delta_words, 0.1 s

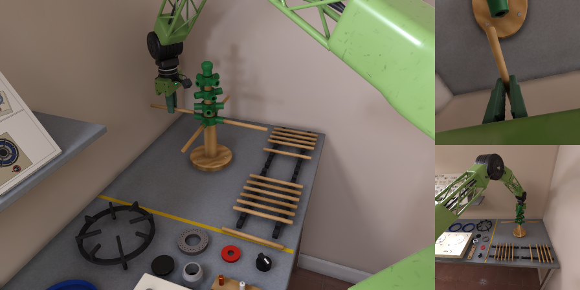R -171 534 1044, 0 100 1, -37 1 -93, 10. Base. Camera 688, -1 54 84, 100 3 0

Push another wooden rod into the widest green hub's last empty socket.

R left 3 down 4 near 16 tipaway 0 close 10 B500500500
